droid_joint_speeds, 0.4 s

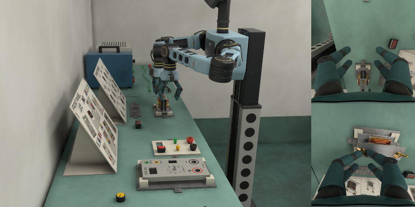R joints 80 27 -85 112 81 -94 -12, 383 -37 113, 0 -1 -100, -11 99 -1, 9, tips 18 -9 130, 19 16 133, -19 20 131, -19 -20 131. L joints 78 70 -74 132 -90 96 60, 363 236 161, 0 0 -100, 100 -1 0, 55, tips 19 36 131, 19 -35 131, -19 -35 131, -19 36 131. Torso joints 725. Base. Camera 582 1778 635, -9 -95 -31, -100 10 1

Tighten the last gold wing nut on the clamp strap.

[0.00, -0.02, 0.01, -0.01, 0.00, -0.02, -0.01, 0.84, 0.004, -0.005, 0.002, 0.000, -0.020, -0.007, 0.000, 0.000, 0.000, 0.000, 0.000, 0.000, 0.00, 0.01, 0.00, 0.00, 0.00, 0.00, -0.01, 0.50, 0.000, 0.000, 0.000, 0.000, 0.000, 0.000, 0.000, 0.000, 0.000, 0.000, 0.000, 0.000, 0.000, 0.000, 0.000, 0.000]
